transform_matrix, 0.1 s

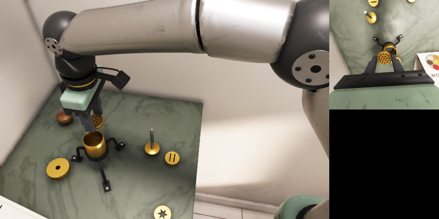R 621 -127 1036, 0 0 -100, 0 100 0, 42. Camera 405 208 1492, 9 -65 -75, -99 -17 2
matrix: -1.000 0.000 -0.002 0.621 0.000 1.000 -0.002 -0.127 0.002 -0.002 -1.000 1.036; gripper: 0.042

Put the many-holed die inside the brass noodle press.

matrix: -1.000 0.000 0.000 0.624 0.000 1.000 0.000 -0.108 0.000 0.000 -1.000 1.034; gripper: 0.032
